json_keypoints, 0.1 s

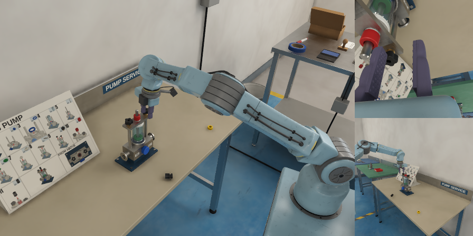R 696 -9 1047, 4 6 -100, -90 43 -1, 35. Base. Camera 220 840 1752, 32 -74 -59, -90 -42 5
{"arm": {"points": [690.7, -16.4, 1166.8, 720.7, -20.7, 1047.5, 671.4, 2.7, 1046.8]}, "base": [0.0, 0.0, 0.000]}

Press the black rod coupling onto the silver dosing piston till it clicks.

{"arm": {"points": [659.0, -9.4, 1121.5, 692.2, -16.0, 1002.8, 644.5, 16.2, 1001.6]}}
